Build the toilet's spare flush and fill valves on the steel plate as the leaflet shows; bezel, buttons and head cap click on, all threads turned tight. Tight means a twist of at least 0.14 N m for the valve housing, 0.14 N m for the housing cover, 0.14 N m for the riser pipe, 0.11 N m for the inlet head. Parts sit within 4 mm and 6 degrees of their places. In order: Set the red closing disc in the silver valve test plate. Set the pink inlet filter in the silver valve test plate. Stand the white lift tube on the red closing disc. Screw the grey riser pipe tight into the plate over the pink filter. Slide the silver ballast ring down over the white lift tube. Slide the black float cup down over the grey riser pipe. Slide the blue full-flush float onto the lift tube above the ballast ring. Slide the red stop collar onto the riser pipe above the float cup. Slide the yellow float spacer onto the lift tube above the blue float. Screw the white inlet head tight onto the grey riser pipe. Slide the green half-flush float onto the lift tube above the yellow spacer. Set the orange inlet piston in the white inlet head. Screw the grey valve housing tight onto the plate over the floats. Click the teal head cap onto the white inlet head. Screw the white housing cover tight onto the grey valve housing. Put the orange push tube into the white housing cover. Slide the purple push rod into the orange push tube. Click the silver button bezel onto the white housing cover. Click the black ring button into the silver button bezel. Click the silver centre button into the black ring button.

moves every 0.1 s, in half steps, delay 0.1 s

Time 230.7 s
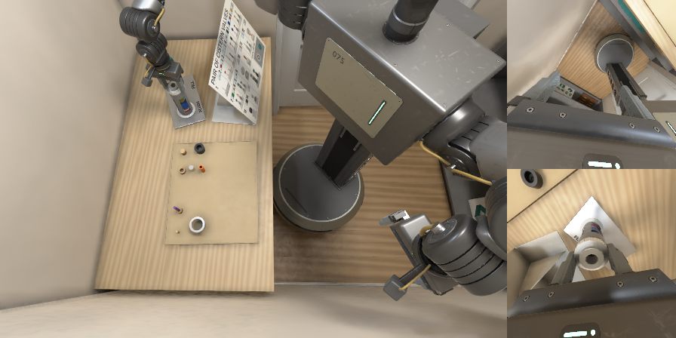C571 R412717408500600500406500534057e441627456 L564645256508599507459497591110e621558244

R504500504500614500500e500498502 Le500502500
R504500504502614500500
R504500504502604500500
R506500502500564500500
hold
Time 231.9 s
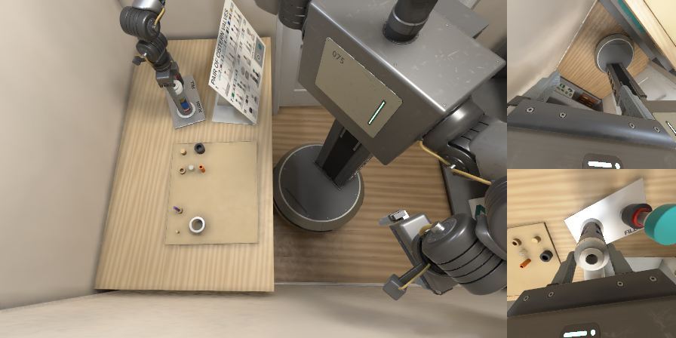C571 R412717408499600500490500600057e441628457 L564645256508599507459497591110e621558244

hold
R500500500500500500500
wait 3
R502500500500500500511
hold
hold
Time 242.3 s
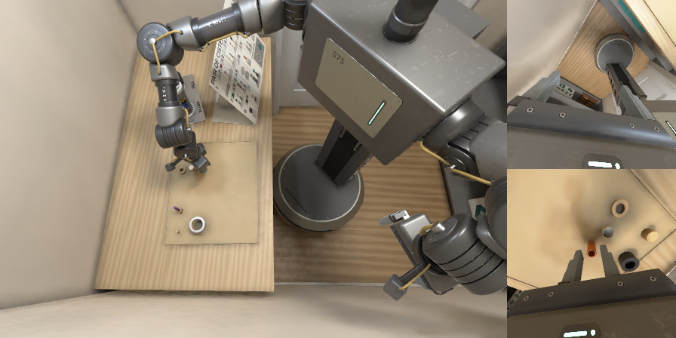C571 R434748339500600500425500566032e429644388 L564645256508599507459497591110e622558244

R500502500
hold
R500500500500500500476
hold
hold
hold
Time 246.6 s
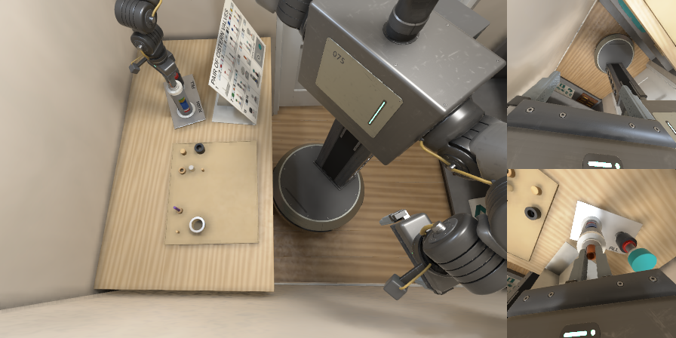C571 R412710408500600500425500566016e441620456 L564645256508599507459497591110e621558244

R500510500
hold
hold
hold
hold
R500486500
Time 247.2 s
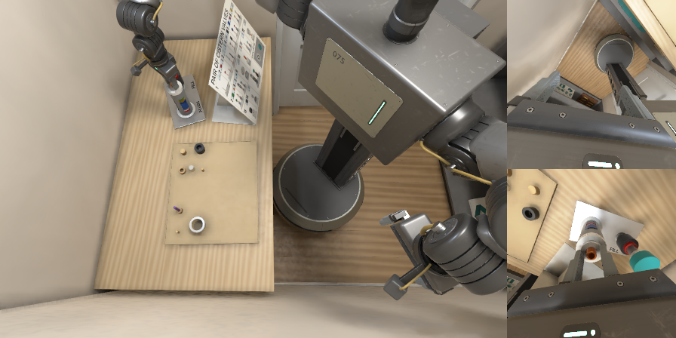C571 R412712408500600500425500566030e441621456 L564645256508599507459497591110e621558244

R500472496
R502468474
R503474448500500500494
R503488418
R501500396e459478411
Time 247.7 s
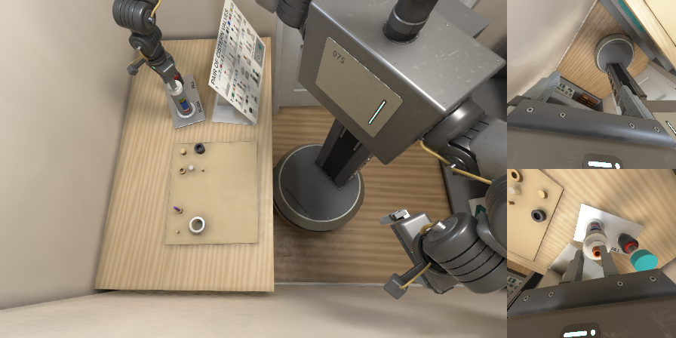C571 R412706403500600500425500566030e439619453 L564645257508599507459497591110e621558244

R502510388e459484399
R504514388e465490399
R506518390e471498402
R504520390e475506396
R504522390e481510396
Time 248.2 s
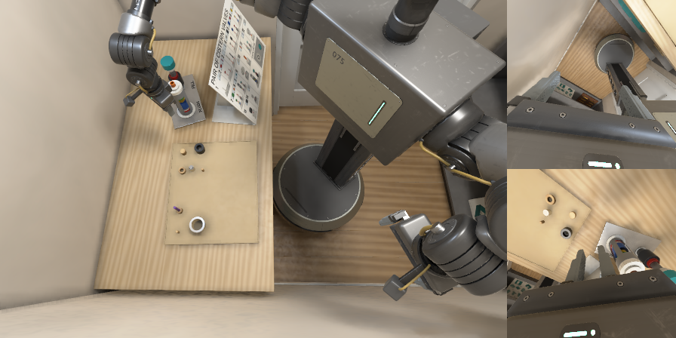C571 R413709375500600501425500566024e430615427 L564645256508599507459497591110e621558244

R504524388e487512394
R504526388e493516394
R504526388e499520396
R504526392e508524392
R504528392e514522394
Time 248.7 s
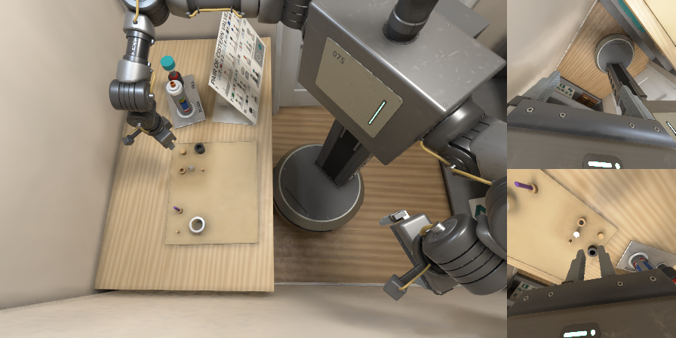C571 R414715345501600501425500566024e427619398 L564645256508599507459497591110e621558244

R504530392e522528390
R502532394e528528390
R502534392
R504538394
R503540402
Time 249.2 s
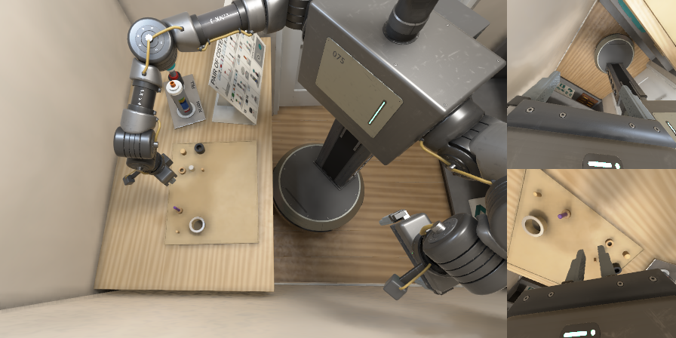C571 R414723317501600501425500566024e434627368 L564645256508599507459497591110e621558244

R501540416498500502500
R501532444
R500524470
R498512490
R498506498
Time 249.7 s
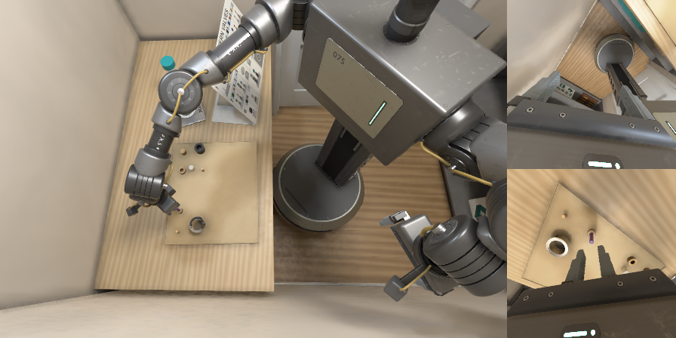C571 R415732298500600500425500566024e448639346 L564645256508599507459497591110e621558244

hold
hold
hold
R496510500
R494522502
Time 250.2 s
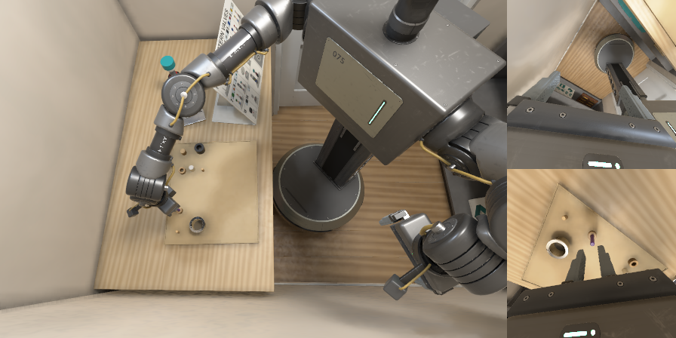C571 R415733298500600500425500566024e448639346 L564645256508599507459497591110e621558244

R498536502
R498540500
R500534500
R500522500
hold
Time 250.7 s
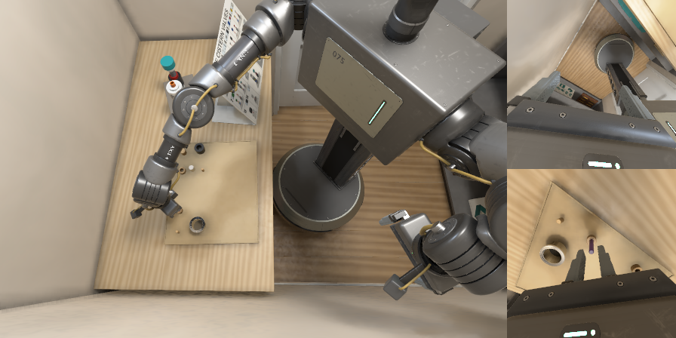C571 R414741298500600500425500566024e453647343 L564645256508599507459497591110e621558244

R500504500
hold
R500500500500500500476
R500500500
hold
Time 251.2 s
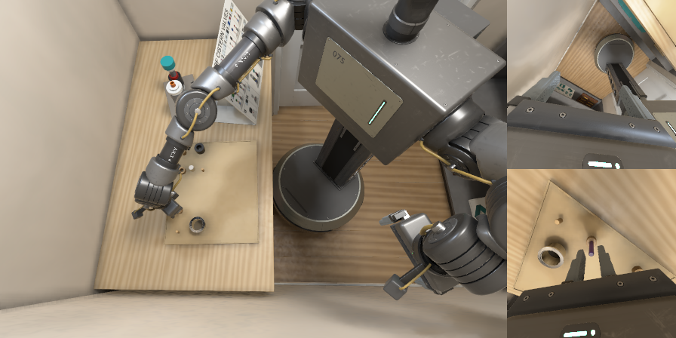C571 R414743298500600500425500566024e453649342 L564645256508599507459497591110e621558244

hold
hold
hold
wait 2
R500486500
R500470502
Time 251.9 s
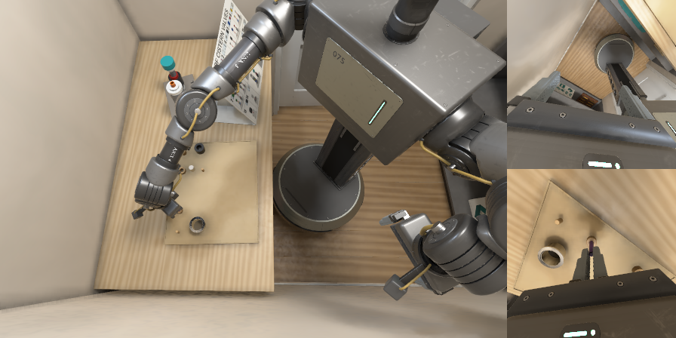C571 R414742298500600500425500566008e453649342 L564645256508599507459497591110e621558244

R500446506
R500428516
R499422542e437418569
R499424570
R499432590
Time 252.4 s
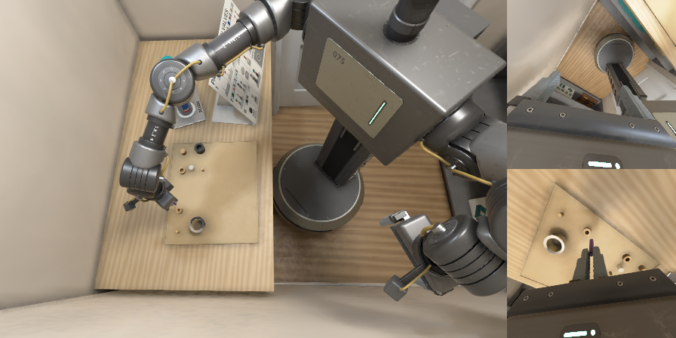C571 R414727304499600500425499566008e443635352 L564645256508599507459497591110e621558244

R499440596
R499448600
R499452602
R499456604e477458606
R499458606e485460604
